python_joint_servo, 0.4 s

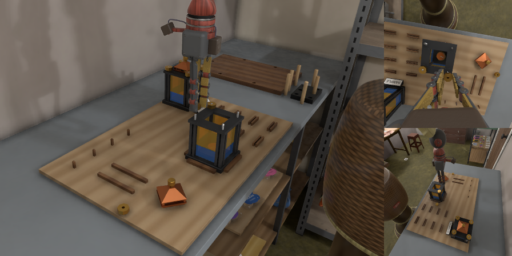R joints -33 12 35 96 0 36 -167, 468 289 185, 0 0 -100, -35 94 0, 23. Torso joints 321. Camera -21 871 546, 56 -66 -50, -74 -67 5
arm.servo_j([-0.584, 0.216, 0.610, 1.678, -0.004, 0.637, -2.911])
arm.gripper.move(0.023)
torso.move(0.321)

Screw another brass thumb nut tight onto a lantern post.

arm.servo_j([-0.580, 0.229, 0.621, 1.676, 0.010, 0.613, -2.856])
arm.gripper.move(0.013)
